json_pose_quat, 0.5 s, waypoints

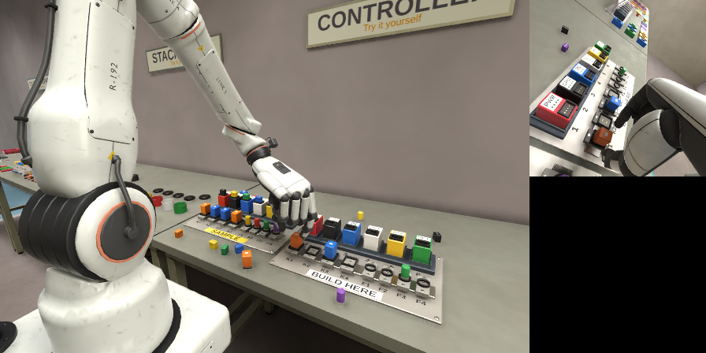R 470 -84 832, 0 -1 -100, -13 -99 1, 26, tips 21 34 176, 21 100 178, 9 61 96, -14 58 87, -31 57 78. Base. Camera -85 -353 1150, 82 51 -28, 52 -85 -4
{"arm": {"position": [0.470, -0.084, 0.832], "rotation": [0.006, 0.998, -0.065, 0.002], "gripper": 0.026, "thumb": [0.021, 0.034, 0.176], "index": [0.021, 0.100, 0.178], "middle": [0.009, 0.061, 0.096], "ring": [-0.014, 0.058, 0.087], "little": [-0.031, 0.057, 0.078]}, "base": [0.000, 0.000, 0.000]}

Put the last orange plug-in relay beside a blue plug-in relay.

{"arm": {"position": [0.427, -0.052, 0.832], "rotation": [0.004, 0.971, -0.240, 0.000], "gripper": 0.028, "thumb": [0.021, 0.032, 0.176], "index": [0.021, 0.101, 0.178], "middle": [0.009, 0.062, 0.106], "ring": [-0.014, 0.058, 0.092], "little": [-0.030, 0.056, 0.084]}}
